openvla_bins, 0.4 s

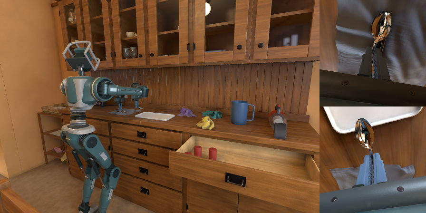R -229 3 1741, 3 98 20, -50 19 -85, 5. L -415 25 1832, 3 98 20, 59 -18 78, 5. Base. Camera 599, -3 -98 -20

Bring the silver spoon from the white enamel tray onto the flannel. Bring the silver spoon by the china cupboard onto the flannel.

128 128 128 128 128 128 11 129 132 128 128 127 128 12 128 128 128
